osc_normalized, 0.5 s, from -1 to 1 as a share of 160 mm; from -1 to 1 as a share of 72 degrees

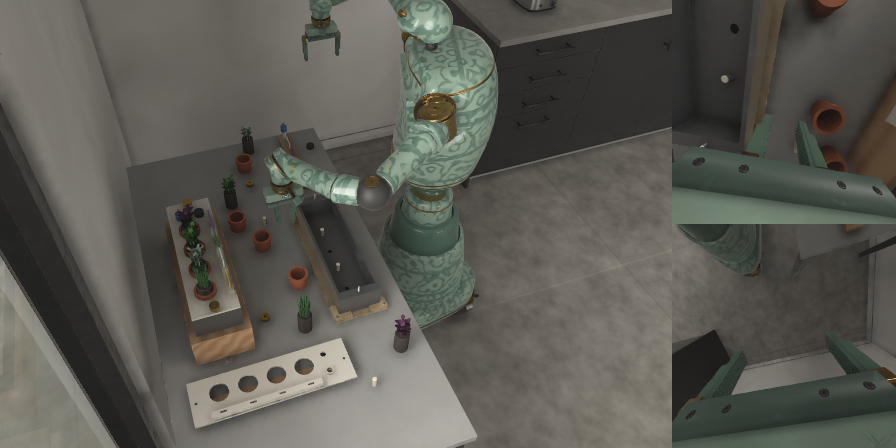R 398 -386 223, 0 0 -100, 95 30 0, 110. L 499 348 109, -2 1 -100, 94 33 -1, 34. Base. Camera 353 1646 1438, 0 -69 -72, -100 0 0

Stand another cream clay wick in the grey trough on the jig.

[0.000, 0.000, 0.000, 0.000, 0.000, 0.000, -1.00, 0.434, -0.371, -0.220, 0.000, 0.000, 0.000, 0.39, 0.000, 0.000, 0.000]
